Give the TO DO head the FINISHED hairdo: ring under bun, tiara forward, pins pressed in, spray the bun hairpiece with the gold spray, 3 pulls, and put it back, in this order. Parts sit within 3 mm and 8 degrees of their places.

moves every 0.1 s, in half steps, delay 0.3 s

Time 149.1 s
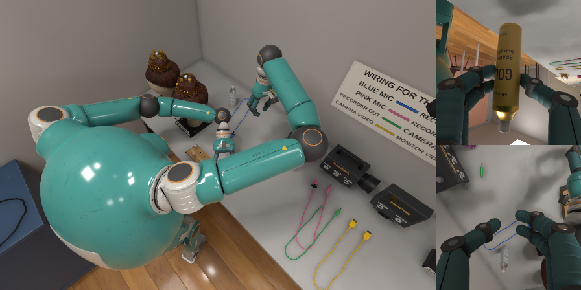C557 R534667399500600500409500459020t500481646i512517646m488518646e550621327 L498706351505558419600500506027t500522645i512477647m488478646e422661408

L487388512502484504500
L473396527502482504500
L459408544503482503500
L446430562503484503500
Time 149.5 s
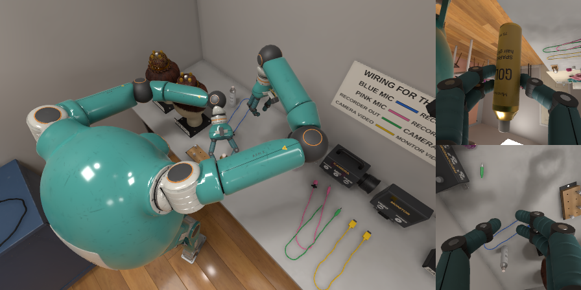C557 R534667399500600500409500459019t500481646i512517646m488518646e550621327 L497682353513560421598502517027t500522645i512477647m488478646e417648417

R496498502 L435452574502484504500
R476494509502496501500 L429472581500484503500
R453490517503492503500 L426486584500486503500
R429484526507486504500 L425494586502488504500
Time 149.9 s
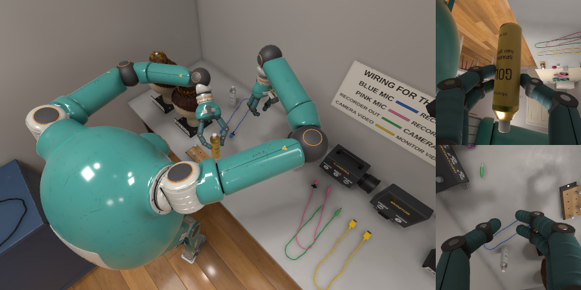C557 R534667399500600500409500459019t500481646i512517646m488518646e550621327 L486666365521562425595504530027t500522645i512477647m488478646e402639429

R413480533509484505500 L425494586502488504500
R405478536508484507500 L426492584502486504500
R402478536508482507500 L426494584502486504500
R402478536508482507500e474492554 L426494584502488504500
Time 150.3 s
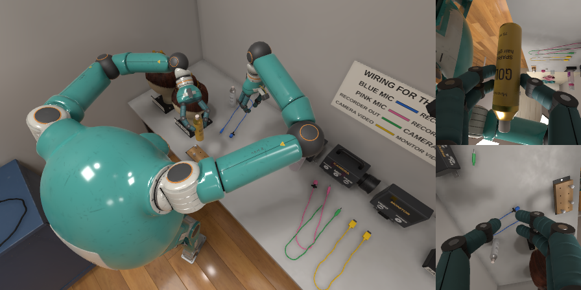C557 R520664404497600505413500451019t500481646i512517646m488518646e548621333 L471664383528563428591506540027t500522645i512477647m488478646e381637436

R402478536508482509500e468490554 L426494584502488504500
R402480536508482509500 L426492584500488503500
R402478536508482509500 L426492584500486503500
R402480536506484508500 L426496584502486504500
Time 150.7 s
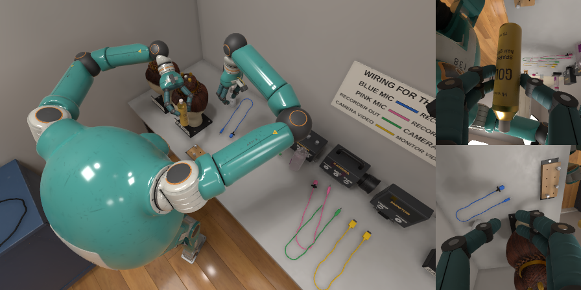C557 R498659412491599509420498440019t500481646i512517646m488518646e542620345 L455663402534565432586508550027t500522645i512477647m488478646e361636437

R403478537506484508500 L428494585502486504500
R403478537508482509500 L428494585502488504500
R405480536508482509500e448490553 L426494584502486504500
R405478536506484508500e442486550 L426500584502486504500
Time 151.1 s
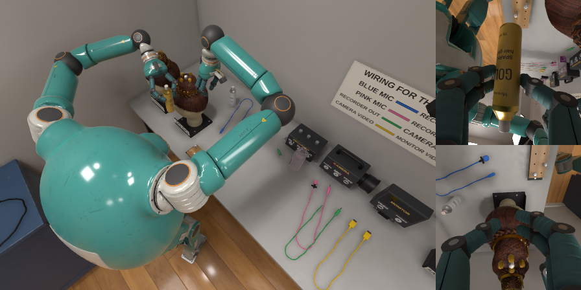C557 R477654420484598512428497430019t500481646i512517646m488518646e533619358 L439661420539566436581509559027t500522645i512477647m488478646e345633434

R402478536505484510500e438490549 L427510583500484503500
R400476538506482511500 L436530576500484503500
R403480537505482510500 L446554564500482506500
R403480537505482510500 L464558541500486506500
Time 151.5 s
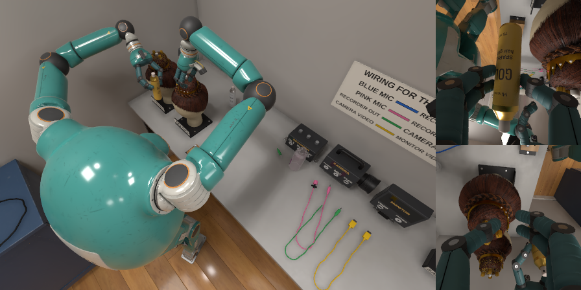C557 R456650428476596514438495422019t500481646i512517646m488518646e520617369 L423661438544567441574510567027t500522645i512477647m488478646e336631431

R402482536505482510500 L483552520502490504500
R405490536505482512500 L496532505
R410500533505482512500
R435518525505484510500e450510517 L501500498500500500500
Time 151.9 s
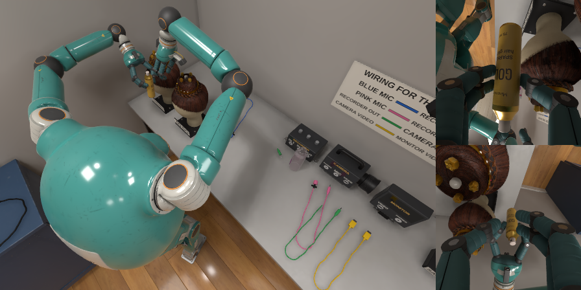C557 R435646436467594512450494414019t500481646i512517646m488518646e504616378 L415673448548569446566513574027t500522645i512477647m488478646e331634429

R460528515503488508500
R483520507
R496508502502498501500
hold
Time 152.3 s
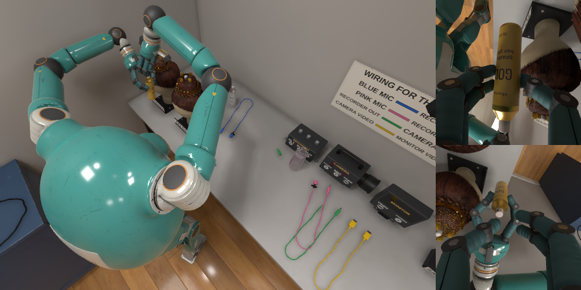C557 R420648441459591510461493408019t500481646i512517646m488518646e492618382 L414674448548569446565513575027t500522645i512477647m488478646e331635429

hold
E502498
E518481
E545451
E576419
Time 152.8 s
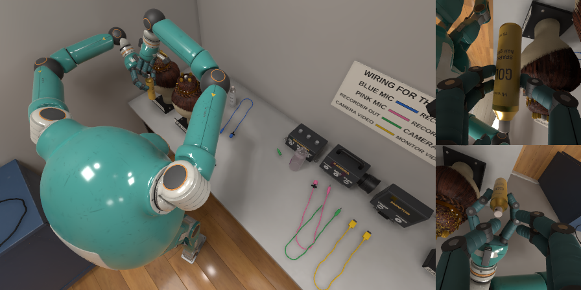C557 R419649441458590511462493408019t500481646i512517646m488518646e492619382 L415674448548569446565513575027t500522645i512477647m488478646e331635429

E597397
E600394
E582412
E552444
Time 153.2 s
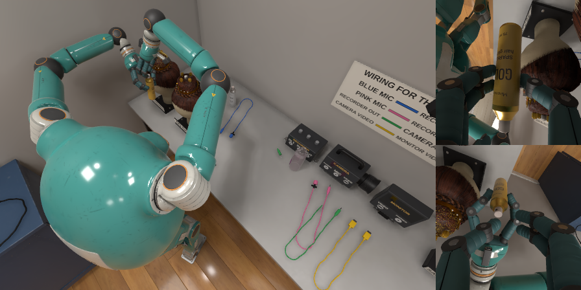C557 R419649441458590511461493408019t500481646i512517646m488518646e492619382 L415674448548569446565513575027t500522645i512477647m488478646e331635429

hold
hold
Lt500476490i500522492m500520492
hold
